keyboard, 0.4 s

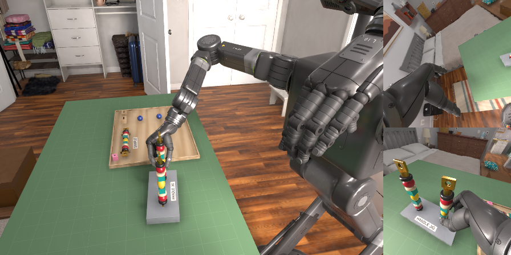R -98 553 705, 12 87 -49, -97 0 -24, 7, tips 17 31 125, 16 61 125, 6 45 63, -10 42 56, -22 41 51. L 180 204 327, 0 100 0, 90 0 43, 96, tips 15 12 123, 21 -106 124, 4 -106 125, -13 -107 122, -28 -104 102. Base. Camera 643, 0 51 86, 100 0 0

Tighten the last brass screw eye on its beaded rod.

R> a1 r2 w13 e3 z4 thumb 2 -10 2 index -1 7 2
